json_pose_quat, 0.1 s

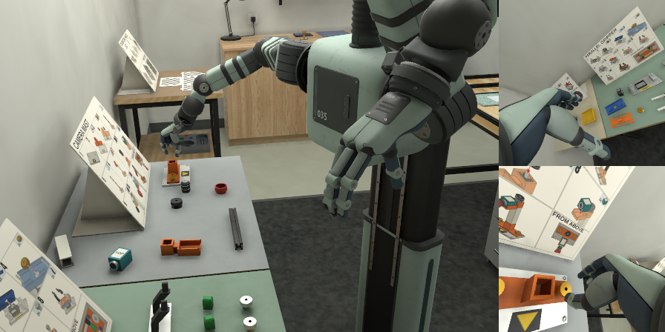R 255 -692 66, 1 0 -100, 48 -88 0, 20, tips 13 17 104, 13 62 105, 6 37 62, -8 34 55. L 396 396 442, 0 0 -100, -100 0 0, 81, tips 13 10 103, 18 -89 104, 3 -89 105, -11 -90 102. Base. Camera 750 774 710, -43 -80 -42, -87 49 -3
{"right": {"position": [0.255, -0.692, 0.066], "rotation": [0.000, 0.968, 0.250, 0.004], "gripper": 0.020, "thumb": [0.013, 0.017, 0.104], "index": [0.013, 0.062, 0.105], "middle": [0.006, 0.037, 0.062], "ring": [-0.008, 0.034, 0.055]}, "left": {"position": [0.396, 0.396, 0.442], "rotation": [0.001, 0.707, -0.707, -0.001], "gripper": 0.081, "thumb": [0.013, 0.010, 0.103], "index": [0.018, -0.089, 0.104], "middle": [0.003, -0.089, 0.105], "ring": [-0.011, -0.090, 0.102]}, "base": [0.000, 0.000, 0.000]}

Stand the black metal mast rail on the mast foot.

{"right": {"position": [0.255, -0.692, 0.071], "thumb": [0.012, 0.017, 0.104]}, "left": {"position": [0.397, 0.396, 0.442]}}
